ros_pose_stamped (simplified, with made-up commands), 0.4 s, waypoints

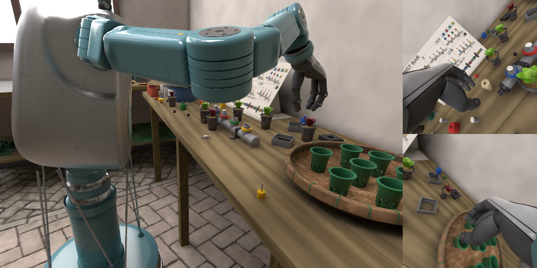R 590 -341 932, 0 0 -100, 100 0 0, 30, tips 15 24 125, 24 69 125, 6 69 125. L 547 237 886, 0 -1 -100, -98 21 0, 29, tips 15 -25 124, 24 -69 125, 7 -69 125. Base. Camera 102 -825 1078, 34 87 -34, 93 -36 1
right_pose: {position: {x: 0.5902, y: -0.3413, z: 0.9325}, orientation: {x: -0.707, y: -0.707, z: 0.000, w: 0.000}}
right_gripper: {position: 0.0299}
right_thumb: {thumb_x: 0.0152, thumb_y: 0.0243, thumb_z: 0.1246}
right_index: {index_x: 0.0238, index_y: 0.0691, index_z: 0.1252}
right_middle: {middle_x: 0.0061, middle_y: 0.0691, middle_z: 0.1250}
left_pose: {position: {x: 0.5473, y: 0.2369, z: 0.8864}, orientation: {x: 0.628, y: -0.778, z: 0.003, w: 0.002}}
left_gripper: {position: 0.0293}
left_thumb: {thumb_x: 0.0152, thumb_y: -0.0247, thumb_z: 0.1239}
left_index: {index_x: 0.0239, index_y: -0.0692, index_z: 0.1252}
left_middle: {middle_x: 0.0066, middle_y: -0.0687, middle_z: 0.1246}
base: {forward: 0.0000, left: 0.0000, turn_left: 0.000}

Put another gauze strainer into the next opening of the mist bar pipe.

right_pose: {position: {x: 0.5902, y: -0.3412, z: 0.9326}, orientation: {x: -0.707, y: -0.707, z: 0.000, w: 0.000}}
right_gripper: {position: 0.0297}
right_thumb: {thumb_x: 0.0153, thumb_y: 0.0243, thumb_z: 0.1251}
right_index: {index_x: 0.0238, index_y: 0.0693, index_z: 0.1251}
right_middle: {middle_x: 0.0061, middle_y: 0.0684, middle_z: 0.1249}
left_pose: {position: {x: 0.5500, y: 0.3207, z: 0.8528}, orientation: {x: 0.718, y: -0.696, z: 0.000, w: 0.003}}
left_gripper: {position: 0.0292}
left_thumb: {thumb_x: 0.0153, thumb_y: -0.0251, thumb_z: 0.1239}
left_index: {index_x: 0.0240, index_y: -0.0685, index_z: 0.1252}
left_middle: {middle_x: 0.0061, middle_y: -0.0693, middle_z: 0.1245}
